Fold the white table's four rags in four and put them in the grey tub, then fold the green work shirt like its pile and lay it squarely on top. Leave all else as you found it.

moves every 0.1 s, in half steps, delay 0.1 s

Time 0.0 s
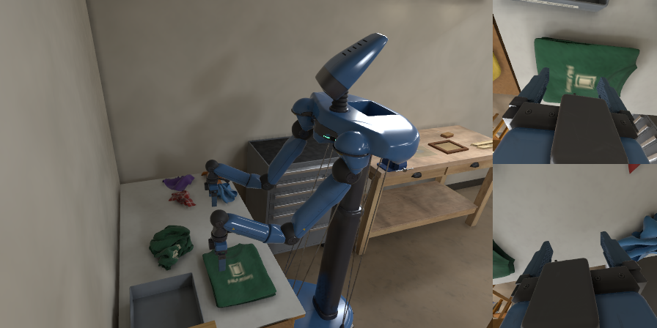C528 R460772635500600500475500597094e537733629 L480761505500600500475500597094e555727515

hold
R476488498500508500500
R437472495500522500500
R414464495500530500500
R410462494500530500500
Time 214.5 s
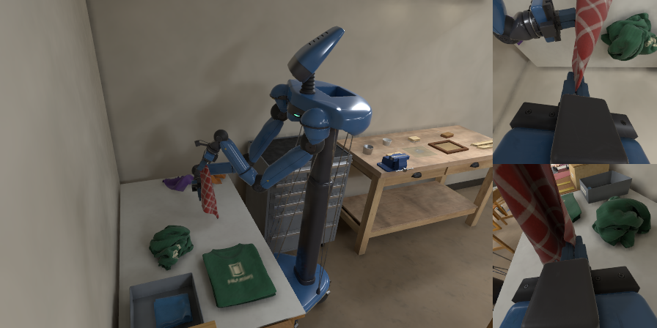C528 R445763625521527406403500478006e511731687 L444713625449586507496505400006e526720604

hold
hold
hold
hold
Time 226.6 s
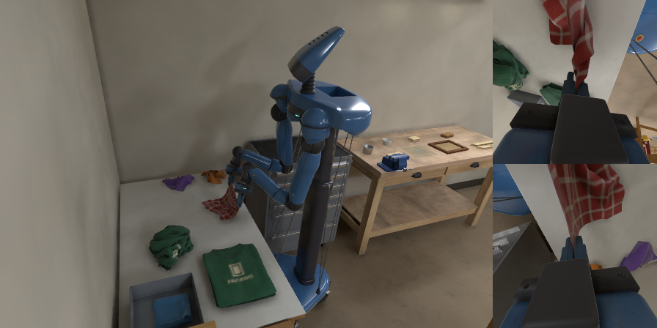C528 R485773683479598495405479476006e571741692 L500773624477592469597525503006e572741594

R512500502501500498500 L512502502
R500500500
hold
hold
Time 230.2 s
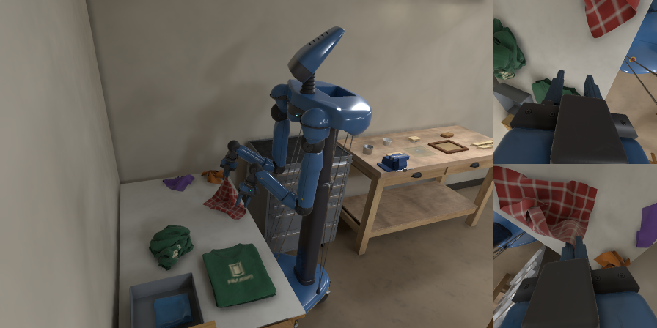C528 R474762680477597493407480531006e559742691 L501766615467593485591536523040e583742586

R466472491492534504500 L491488485514492509500
R465470489489534507500 L491490485516492505500
R465468489487532507500 L492490488520492504500
R464468487488532506500 L490490490524492502500
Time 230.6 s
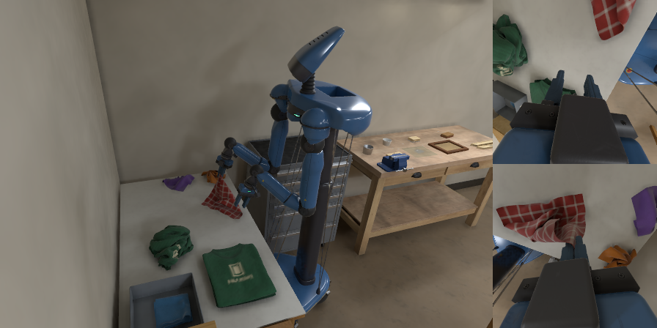C528 R466755678472596492419481555006e551742690 L499763612463593494587537532040e586742584

R463468483487532507500 L488490490527494499500
R461466479484532510500 L486492489527494499500
R462466474484532507500 L486490489526494500500
R463464473485532503500 L485490490526494500500
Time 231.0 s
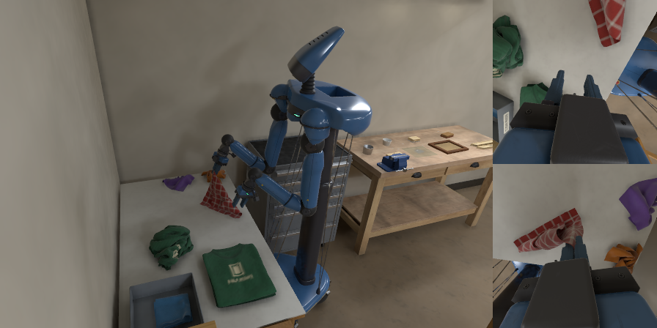C528 R458748674464593490437484576006e543741689 L496761609463592511585529544040e587742584

R463464473486532501500 L482490491527492499500
R463464473485530503500 L480492489527492499500
R461464471482530506500 L480492489527494499500
R463464470482532509500 L481492492526494500500
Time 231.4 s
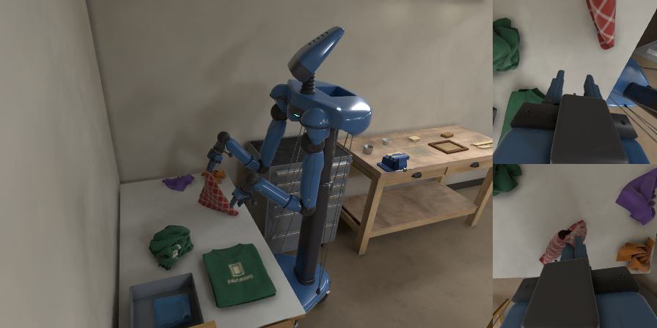C528 R450740668460591488457493590006e533740686 L492759607463589528583518553040e586742586

R466464470484532507500 L482492493526492500500
R469464472483532505500 L481494495527492499500
R470464473483532502500 L478494495528494500500
R470466473482530501500 L478496495526494500500
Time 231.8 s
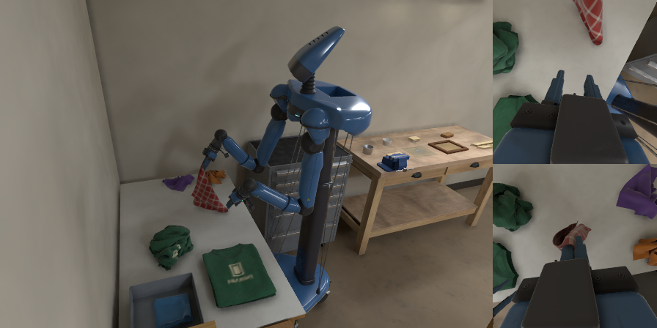C528 R442732662453588488481504598006e526737683 L488758606461581543580506560040e584742586

R473468473481528498500 L478496498520492504500
R475468474480528496500 L477498500515492510500
R476468475476526498500 L476498501513492513500
R477468474476526501500 L476498501511492512500
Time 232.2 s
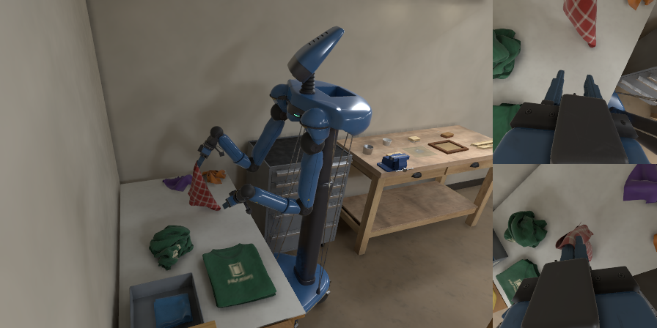C528 R436725656452586485504519598006e518733680 L483757605455572553576500565040e583742586

R477468474476526498500 L476500504511494512500
R477468474475526495500 L474502507513494513500
R477468474477526494500 L471502507513492513500
R480470474477526494500 L472502509511492512500
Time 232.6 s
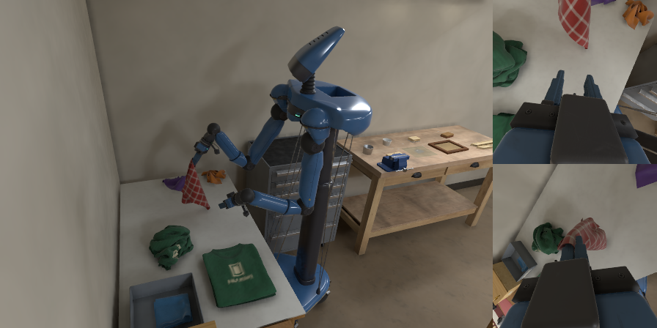C528 R431718650450584479524536590006e511730677 L477757606446563556573501569040e584742586

R480470474477526494500 L473502511511492512500
R482470475477526494500 L472504513513492513500
R482470475477526494500 L470504515513492513500
R483470473477526494500 L470506515511492512500
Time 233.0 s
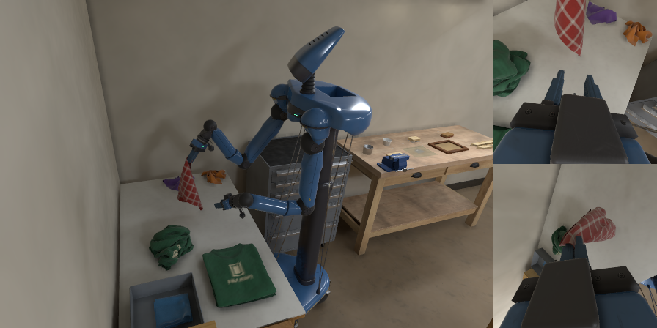C528 R426712644450583475543549576006e505725675 L470758609437552558568501573040e585742586

R483470473477524494500 L469506516511492512500
R486474476479522494500 L472506516512494510500
R493484487488514496500 L484504510508496506500
R498494496496506499500
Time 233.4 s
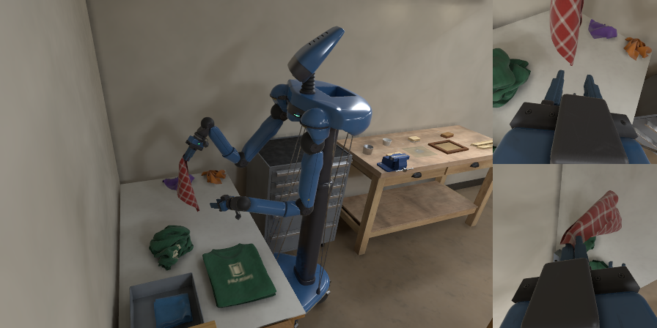C528 R423706639449581471558557558006e500722672 L464760612431542559565499576040e584742586

hold
hold
hold
hold
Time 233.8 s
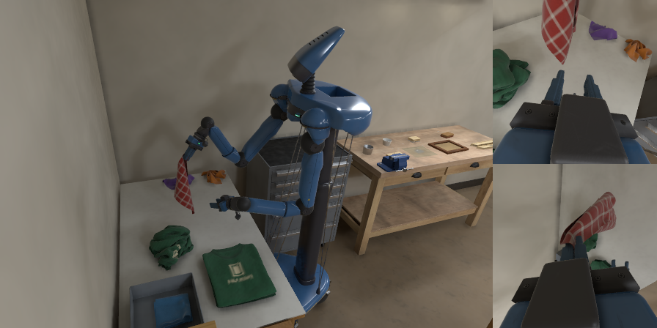C528 R423706639449581471558558557006e500721672 L464760613430541559564500577040e584742586

hold
R500498500
hold
hold
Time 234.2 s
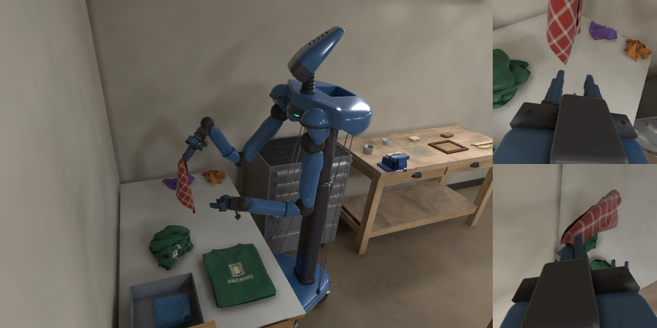C528 R423706639449581471559558557006e500721672 L464760613430541559564499577040e584742586

hold
hold
hold
hold
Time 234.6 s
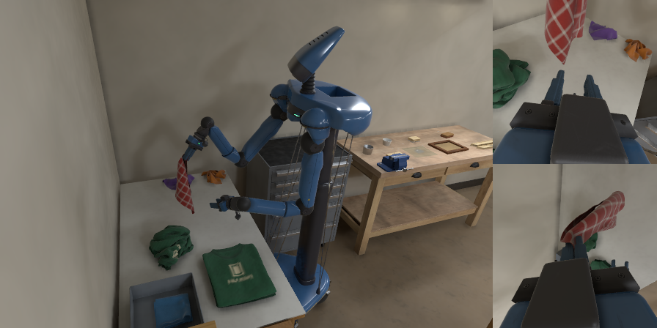C528 R423706639449581471558558557006e500721672 L464760613430541559564500577040e584742586

hold
hold
hold
hold
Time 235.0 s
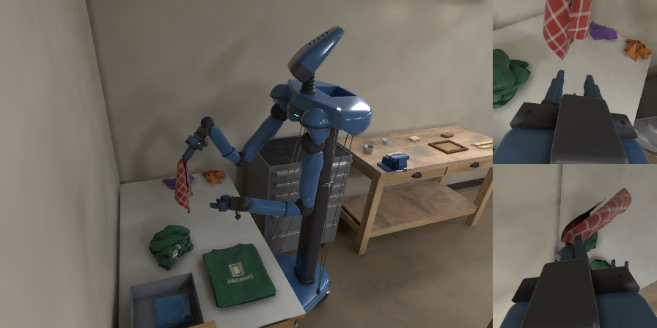C528 R423706639449581471558558557006e500721672 L464760613430541559564500577040e584742586

hold
hold
hold
hold
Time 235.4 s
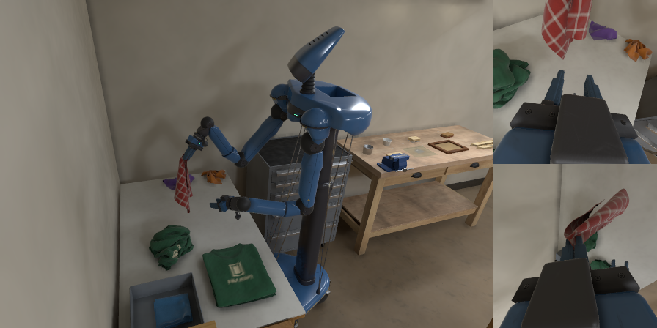C528 R423706639449581471559558557006e500721672 L464760613430541559564500577040e584742586

hold
hold
hold
hold
